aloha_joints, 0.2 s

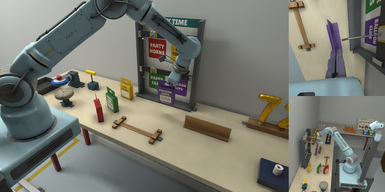R joints 39 51 -7 78 6 75 5, 531 -350 192, 10 35 -93, 99 7 14, 1. Torso joints 586. Camera -190 -647 598, 73 45 -52, 52 -86 -3
[0.682, 0.889, -0.116, 1.366, 0.103, 1.317, 0.083, 0.01, 0.586]

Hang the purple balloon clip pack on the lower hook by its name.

[0.675, 0.902, -0.117, 1.333, 0.095, 1.337, 0.091, 0.00, 0.586]
